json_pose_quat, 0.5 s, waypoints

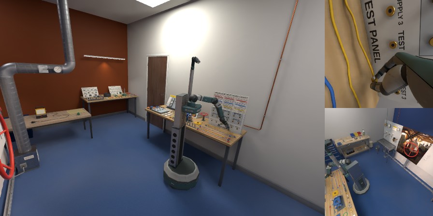R 533 505 829, 59 -5 -81, 6 100 -2, 4, tips 15 34 124, 16 60 125, 7 45 62. Base. Camera 627 -1735 1711, -49 82 -28, 85 53 5
{"arm": {"position": [0.533, 0.505, 0.829], "rotation": [0.310, 0.024, 0.950, -0.016], "gripper": 0.004, "thumb": [0.015, 0.034, 0.124], "index": [0.016, 0.060, 0.125], "middle": [0.007, 0.045, 0.062]}, "base": [0.000, 0.000, 0.000]}

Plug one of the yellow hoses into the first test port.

{"arm": {"position": [0.533, 0.503, 0.832], "rotation": [0.303, 0.023, 0.953, -0.017], "gripper": 0.000, "thumb": [0.016, 0.042, 0.122], "index": [0.017, 0.052, 0.123]}, "base": [0.000, 0.000, 0.001]}
